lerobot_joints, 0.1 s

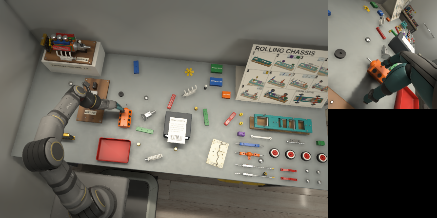R joints -38 34 -26 103 -26 59 120, 471 17 71, 0 0 -100, 4 -100 0, 77, tips 13 -7 104, 18 82 106, 4 85 106. Torso joints 521. Base. Camera 143 -255 1153, 31 3 -95, 11 -99 0
{"j1.pos": -38.4, "j2.pos": 33.6, "j3.pos": -25.6, "j4.pos": 102.6, "j5.pos": -26.1, "j6.pos": 58.5, "j7.pos": 119.7, "grip.pos": 96, "thumb_x.pos": 13.1, "thumb_y.pos": -6.6, "thumb_z.pos": 104.3, "index_x.pos": 17.6, "index_y.pos": 81.8, "index_z.pos": 106.4, "middle_x.pos": 3.7, "middle_y.pos": 84.7, "middle_z.pos": 105.7, "t1.pos": 520.9, "forward.pos": 0.0, "left.pos": 0.0, "turn_left.pos": 0.0}

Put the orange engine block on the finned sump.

{"j1.pos": -36.3, "j2.pos": 29.3, "j3.pos": -28.5, "j4.pos": 111.3, "j5.pos": -29.9, "j6.pos": 52.2, "j7.pos": 118.3, "grip.pos": 97, "thumb_x.pos": 12.5, "thumb_y.pos": -7.2, "thumb_z.pos": 104.2, "index_x.pos": 17.7, "index_y.pos": 85.5, "index_z.pos": 104.9, "middle_x.pos": 3.8, "middle_y.pos": 85.0, "middle_z.pos": 105.6, "t1.pos": 520.9, "forward.pos": 0.1, "left.pos": -0.1, "turn_left.pos": 0.0}
